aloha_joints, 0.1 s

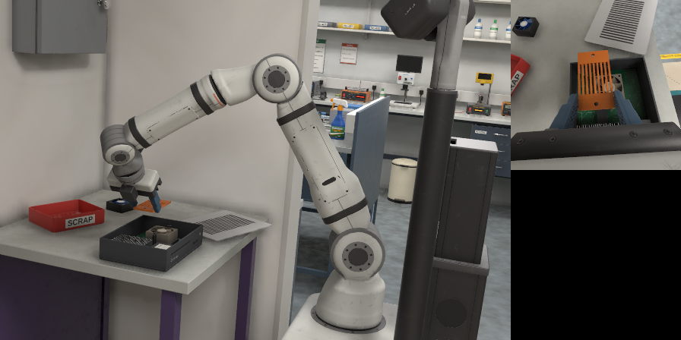R joints -13 24 99 -42 72 -59, 579 -24 117, 2 -65 -76, -100 -2 0, 53. Torso joints 389. Camera -110 1328 544, 29 -93 -21, -95 -31 8
[-0.232, 0.427, 1.726, -0.735, 1.262, -1.026, 0.48, 0.389]

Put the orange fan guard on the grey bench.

[-0.220, 0.532, 1.521, -0.724, 1.330, -1.101, 0.40, 0.389]
